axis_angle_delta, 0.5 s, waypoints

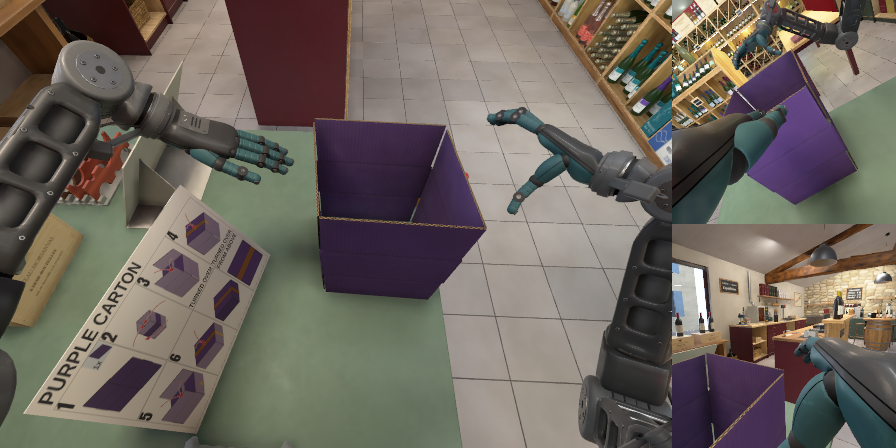R 430 -435 366, 45 53 -71, 89 -26 37, 96, tips 21 -33 109, 22 131 106, 4 131 108, -12 131 104. L 613 -8 344, -2 -6 -100, 31 95 -6, 30, tips 56 -103 74, 27 -144 97, 4 -154 102, -18 -145 98. Base. Head -25 58. Camera 222 -29 755, 48 -22 -85, -42 -91 0

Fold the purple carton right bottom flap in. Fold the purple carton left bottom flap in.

right gripper: 3.0; thumb: 3.6 13.7 -3.5; index: 0.5 1.3 -1.0; middle: 0.0 2.2 -0.6; ring: -0.5 1.1 -0.4
left gripper: 2.9; thumb: -0.1 0.0 0.0; index: 0.0 0.1 0.0; middle: 0.0 0.1 0.0; ring: 0.0 0.1 0.0
base: 0.0 0.0 0.0
